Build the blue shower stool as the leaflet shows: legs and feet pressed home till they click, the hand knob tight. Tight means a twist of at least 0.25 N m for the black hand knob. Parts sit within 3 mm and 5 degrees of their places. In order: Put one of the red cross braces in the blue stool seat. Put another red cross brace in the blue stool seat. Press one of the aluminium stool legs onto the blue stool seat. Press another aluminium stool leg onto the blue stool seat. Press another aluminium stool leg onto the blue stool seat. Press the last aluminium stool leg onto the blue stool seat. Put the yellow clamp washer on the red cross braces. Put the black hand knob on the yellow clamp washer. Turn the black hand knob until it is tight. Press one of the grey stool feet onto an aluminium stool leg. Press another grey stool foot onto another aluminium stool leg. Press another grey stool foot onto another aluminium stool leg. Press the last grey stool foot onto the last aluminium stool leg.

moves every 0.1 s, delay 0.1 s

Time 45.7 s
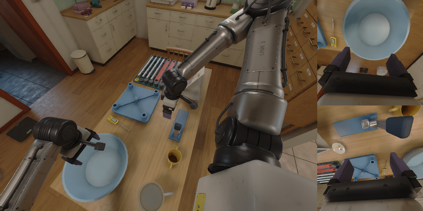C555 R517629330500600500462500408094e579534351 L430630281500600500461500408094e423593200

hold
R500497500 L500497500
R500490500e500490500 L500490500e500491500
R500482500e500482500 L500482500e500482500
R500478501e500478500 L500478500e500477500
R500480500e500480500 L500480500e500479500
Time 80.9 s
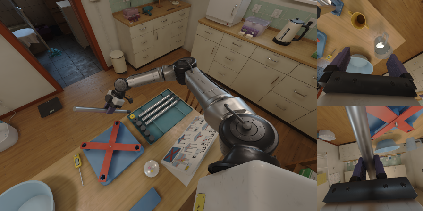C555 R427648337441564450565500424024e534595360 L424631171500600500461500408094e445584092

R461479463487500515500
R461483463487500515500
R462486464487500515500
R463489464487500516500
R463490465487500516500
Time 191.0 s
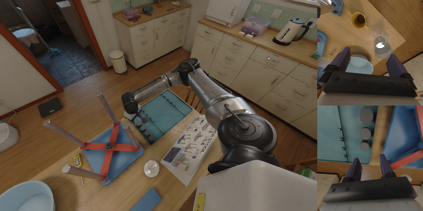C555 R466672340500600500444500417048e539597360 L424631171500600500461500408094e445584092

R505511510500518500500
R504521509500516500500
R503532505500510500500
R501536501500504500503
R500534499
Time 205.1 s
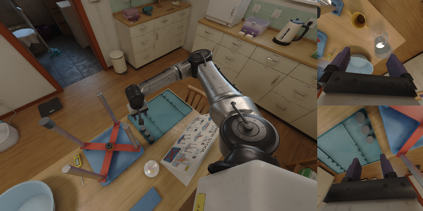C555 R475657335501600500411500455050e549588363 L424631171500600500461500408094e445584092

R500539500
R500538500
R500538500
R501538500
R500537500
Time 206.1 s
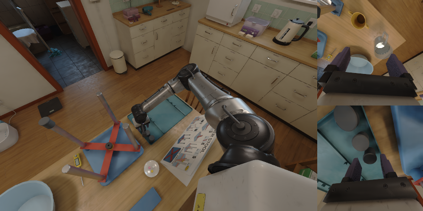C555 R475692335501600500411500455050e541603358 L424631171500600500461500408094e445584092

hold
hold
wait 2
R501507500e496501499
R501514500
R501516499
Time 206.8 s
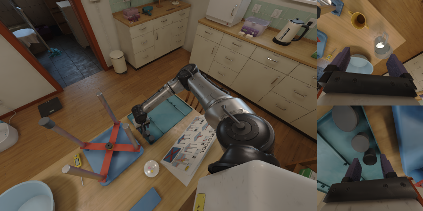C555 R476694335500600500411500455050e541603358 L424631171500600500461500408094e445584092

R500514499
R500512500
R500509500
R500505500
hold
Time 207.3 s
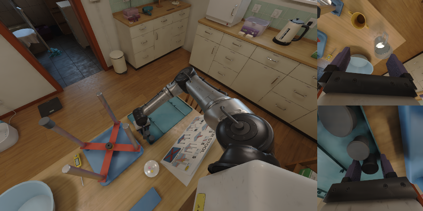C555 R476700335500600500411500455050e539607357 L424631171500600500461500408094e445584092

hold
R500500500500500500471
hold
hold
hold
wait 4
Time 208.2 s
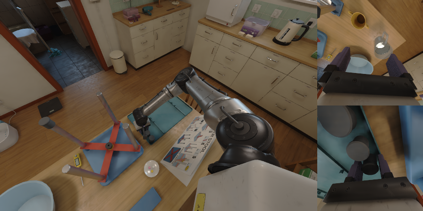C555 R476701335500600500411500455038e539607357 L424631171500600500461500408094e445584092

hold
hold
hold
hold
hold
R500485500
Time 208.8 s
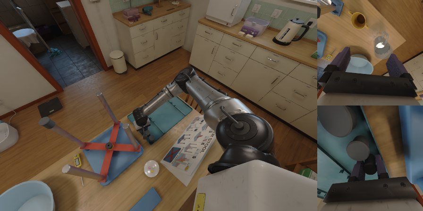C555 R476701335500600500411500455029e539607357 L424631171500600500461500408094e445584092

R500469500500500500490
R500455501
R500450500500500500500e512475509
R500447500e513473509
R499445500
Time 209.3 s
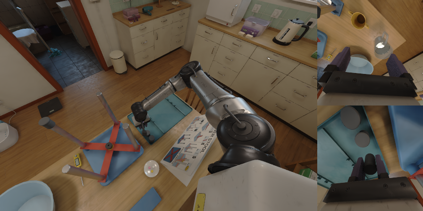C555 R476684335500600500411500455029e543599360 L424631171500600500461500408094e445584092

R500444500
R500444500
R500444500
R500445500
R500445500
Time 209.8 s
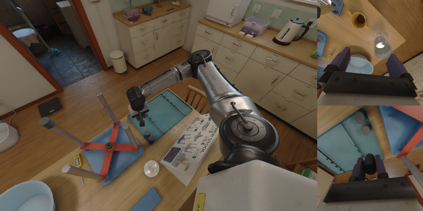C555 R476655335500600500411500455028e550587363 L424631171500600500461500408094e445584092

R499444500e503480502
R499444500
R499444501
R500444500
R500444500
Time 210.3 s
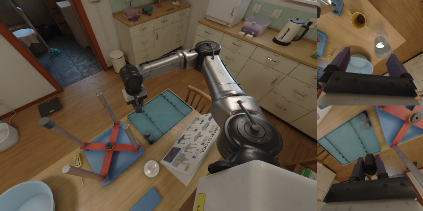C555 R476625335500600500411500455028e552578364 L424631171500600500461500408094e445584092

R498445500
R493447501
R479457502e474483498
R463469504e460486496
R451483505
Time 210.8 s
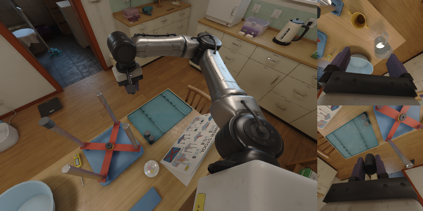C555 R472598335500600500411500455028e547570364 L424631171500600500461500408094e445584092

R446495506
R447501506
R450502506
R458501505
R467502504
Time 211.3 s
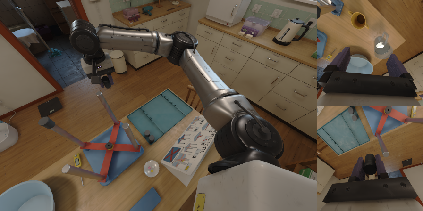C555 R446593338501600499411500455028e522568359 L424631171500600500461500408094e445584092

R474503503
R479506503e482497492
R486509502
R493511501
R498509500
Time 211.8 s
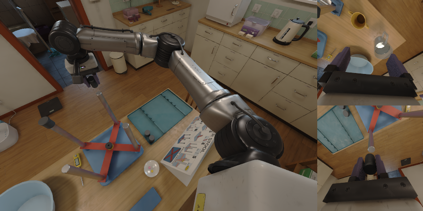C555 R433595340500600500411500455028e511567354 L424630171500600500461500408094e445584092

hold
hold
hold
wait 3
R500508500
R499516499
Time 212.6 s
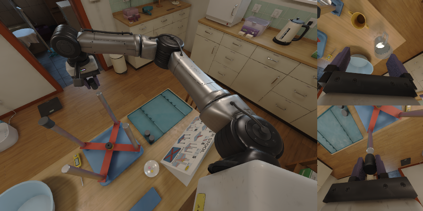C555 R432597340500600500411500455028e511568354 L424630171500600500461500408094e445584092

R500519499
R500517499
R500514500
R500512500
R500511500
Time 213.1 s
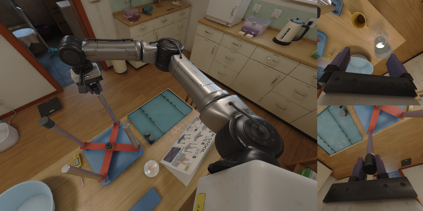C555 R432605340500600500411500455029e512572355 L424630171500600500461500408094e445584092

R500512500500500501490
R500517500
R501523499
R501522499
R500513500
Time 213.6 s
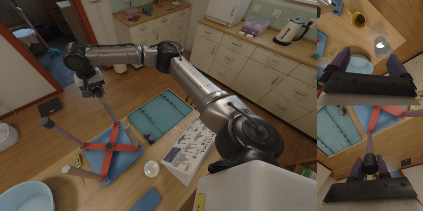C555 R432612340499600500411499455035e512575355 L424630171500600500461500408094e445584092

R500511500
R501514499
hold
hold
hold
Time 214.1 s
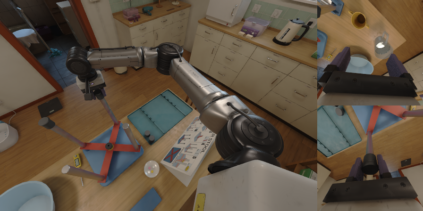C555 R432614340499600500411499455036e513576355 L424630171500600500461500408094e445584092

R501506500
R501499500
R500498500
hold
R500498500500500499500
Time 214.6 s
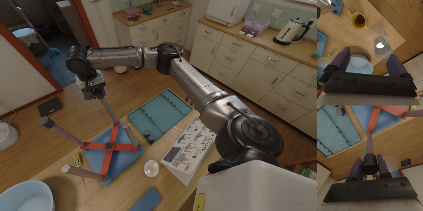C555 R432613340499600500411499455037e513576355 L424630171500600500461500408094e445584092

hold
hold
R500499500500500499513
R500500500
hold
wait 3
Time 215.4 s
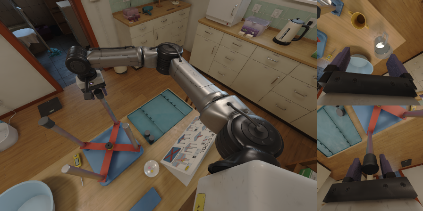C555 R432613340499600500411499455050e512576355 L424630171500600500461500408094e445584092

hold
hold
R500485500e499489500
R502471499
R515469496
R530479493
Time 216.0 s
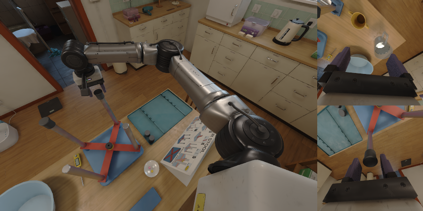C555 R433606339500600500411500455050e512573355 L424631171500600500461500408094e445584092

R544488489
R550495487
R553500486
R554501486
R554501486e545497508
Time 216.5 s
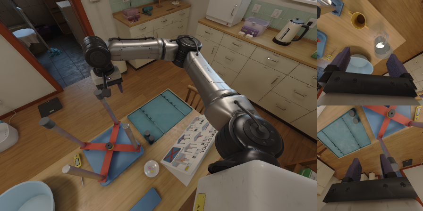C555 R457602333499600500411500455050e530572361 L424631171500600500461500408094e445584092

R553502486
R549509487
R542518489
R527528493
R514535497
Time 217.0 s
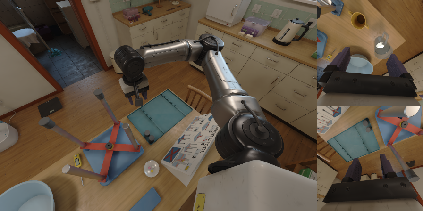C555 R481607327499600500411500455050e552573364 L424631171500600500461500408094e445584092

R504539499
R501539499
R500538500
R500538500
R500538500
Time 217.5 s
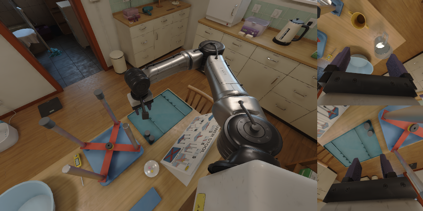C555 R483627326500600500411500455050e556578364 L424631171500600500461500408094e445584092

R500537500
R500537500
R500538500e495509499
R500538500
R500537500
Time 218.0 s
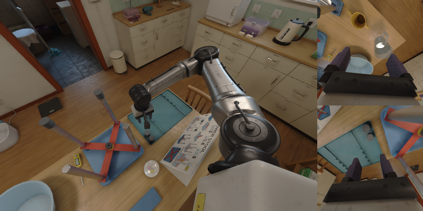C555 R483647326500600500411500455050e554584363 L424631171500600500461500408094e445584092

R500538500
R500538500
R500537500
R500537500
R500538500
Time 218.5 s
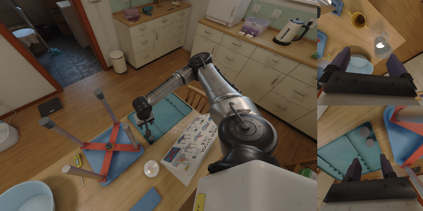C555 R483667326500600500411500455050e551591362 L424631171500600500461500408094e445584092

R500538500e490514496
R501537500e489513496
R500536500
R500532500
R500526499
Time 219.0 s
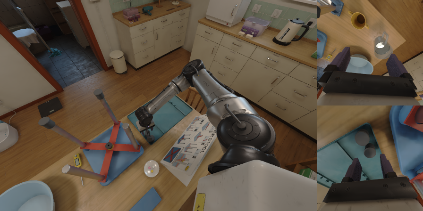C555 R483687326500600500411500455050e546599360 L424631171500600500461500408094e445584092

R500515500
hold
hold
hold
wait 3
R501507500
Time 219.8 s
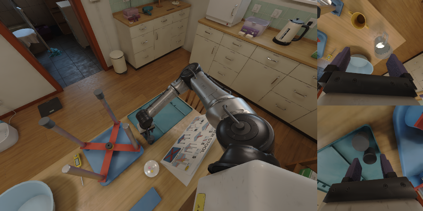C555 R483692326500600500411500455050e544603359 L424631171500600500461500408094e445584092

R501514500
R501517499
R500514499
R500511500
R500509500
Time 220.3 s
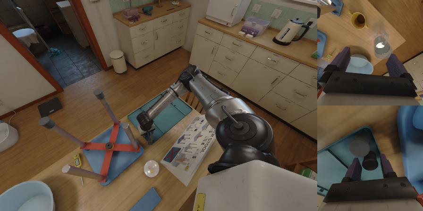C555 R483698326500600500411500455050e543606358 L424631171500600500461500408094e445584092

R500506500
hold
hold
R500500500500500500471
hold
hold
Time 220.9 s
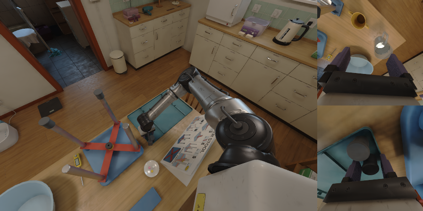C555 R483701326500600500411500455050e543607357 L424631171500600500461500408094e445584092

hold
hold
R500500500
hold
hold
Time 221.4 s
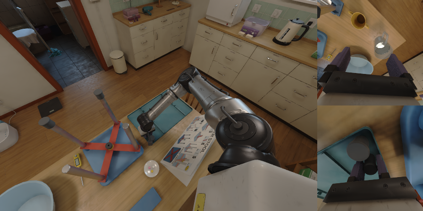C555 R483701326500600500411500455030e543607357 L424631171500600500461500408094e445584092

hold
R500484500
R500467500
R499454501e510476509
R500449501e511473509
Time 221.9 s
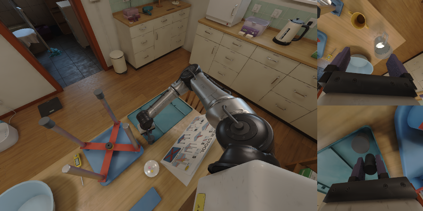C555 R483692326500600500411500455029e545604358 L424631171500600500461500408094e445584092

R500445500
R500443500
R500443500
R500442500
R500443500
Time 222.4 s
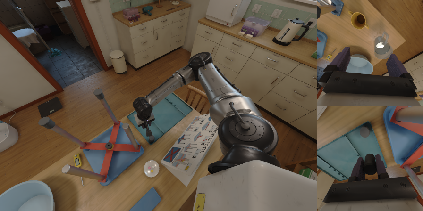C555 R484662326500600500411500455029e551591362 L424631171500600500461500408094e445584092

R499443500
R499442500
R499442500e504480502
R500442500e501480501
R499443501e500482501
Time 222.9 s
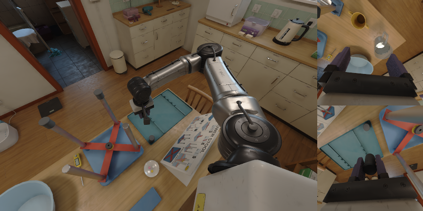C555 R483629326500600500411500455029e556579364 L424631171500600500461500408094e445584092

R500443500
R499443500
R497444497
R492447492
R482461478
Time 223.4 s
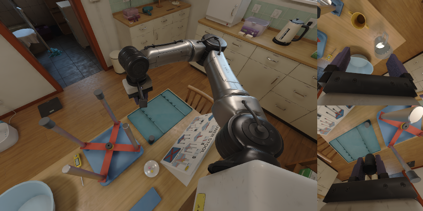C555 R483603325500600500411500455029e554573364 L424631171500600500461500408094e445584092

R471477465e449487496
R464491457
R463497456
R463500455
R463500456
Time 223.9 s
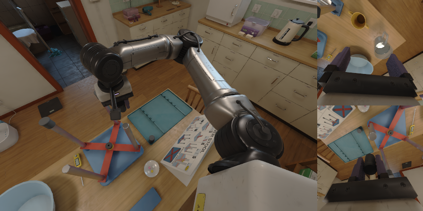C555 R465594304500600500411500455029e522567359 L424631171500600500461500408094e445584092

R463500456
R464500456
R464500455e450494469
R463500455e453491466
R464500457e457494465
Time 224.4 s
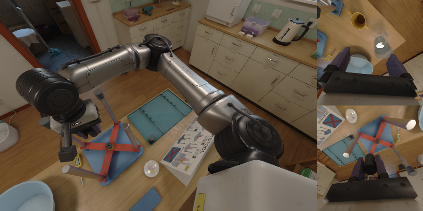C555 R448594283501600500411501455029e500565347 L424631171500600500461500408094e445584092

R466500460
R472501466
R478500473
R483502480
R486504484
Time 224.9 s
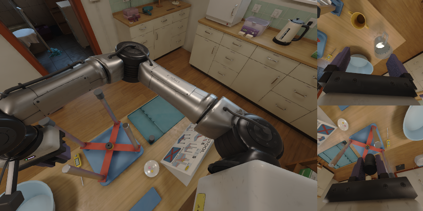C555 R433594265500600500411500455029e481563331 L424631171500600500461500408094e445584092

R491509489
R495511494
R498508499
R500503500
hold
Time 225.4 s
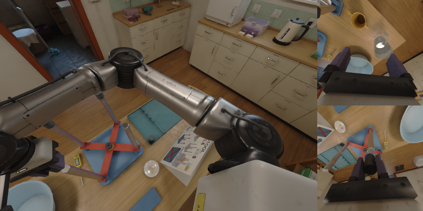C555 R429597261500600500411500455029e477565326 L424631171500600500461500408094e445584092

R500500500
hold
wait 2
R499508500
R497516499
R498519499
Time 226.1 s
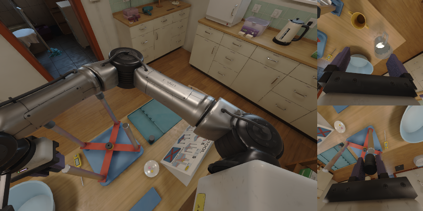C555 R429600261500600500411500455029e477567326 L424631171500600500461500408094e445584092

R499516500
R499513500
R500512500
R500511500
R500511500
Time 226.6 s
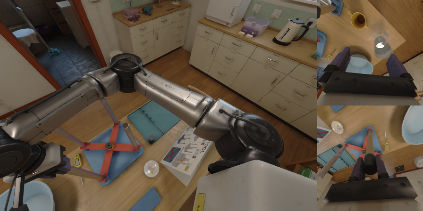C555 R428607261500600500411500455030e477570326 L424631171500600500461500408094e445584092

R500515500
R500521500
R500520500e501507502
R500512500
R500509500
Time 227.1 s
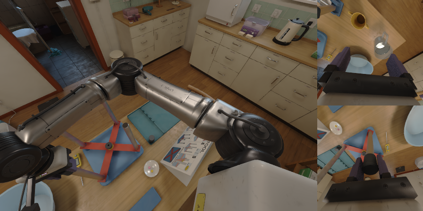C555 R428614261500600500411500455035e477574326 L424631171500600500461500408094e445584092

R500512500
R500512500
hold
hold
R500505500
R500499500
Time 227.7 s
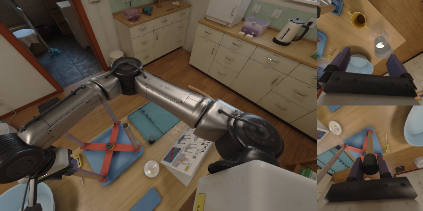C555 R428614261500600500411500455037e477573326 L424631171500600500461500408094e445584092

R500498500
hold
hold
hold
R500499500500500500513
R500500500
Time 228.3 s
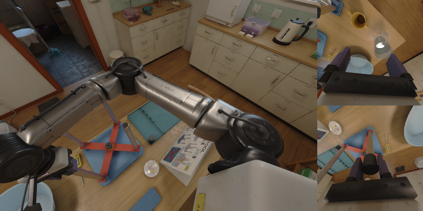C555 R428614261500600500411500455037e477573326 L424631171500600500461500408094e445584092

hold
hold
hold
hold
hold
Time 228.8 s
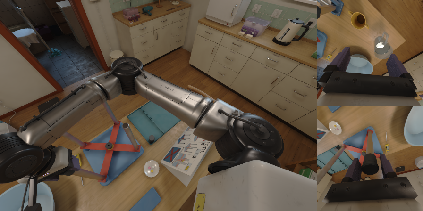C555 R428614261500600500411500455050e477573326 L424631171500600500461500408094e445584092

hold
R500485500
R502470502
R512469512500503500500
R525479524500506500500
R536489533500509499500
